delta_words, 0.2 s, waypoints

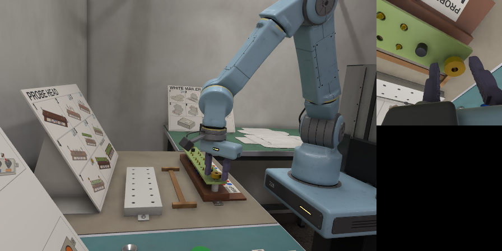R 74 235 651, 0 100 0, 80 1 -60, 40. Base. Camera 306, 1 17 98, 100 -7 0

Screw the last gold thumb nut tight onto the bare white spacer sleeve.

R left 3 near 10 ccw 27 B500500500
